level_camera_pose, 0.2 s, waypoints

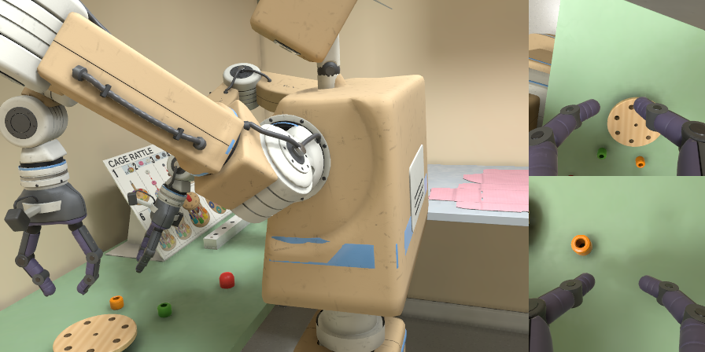R -303 418 982, -51 85 -12, -24 0 97, 42, tips 0 -29 146, 0 29 147. L -303 294 621, 0 100 0, -100 0 5, 32, tips 0 25 146, 0 -24 146. Base. Camera 495, -2 24 97, 100 7 0
R424605496449585488476500597042t500500500i500500500 L424573405500600500400500505032t500500500i500500500 B500500500

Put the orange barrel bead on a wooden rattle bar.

R417609485449584482466500594042
